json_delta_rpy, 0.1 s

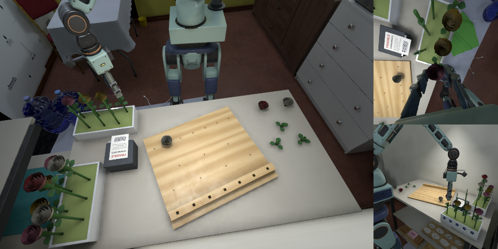R 386 -334 1002, 0 0 -100, -78 -63 0, 46. Base. Camera 904 -17 1524, -53 -3 -85, 2 100 -5

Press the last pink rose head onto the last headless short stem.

{"arm": {"position": {"x": 0.2, "y": 0.1, "z": -4.6}, "grip": 0.31}}
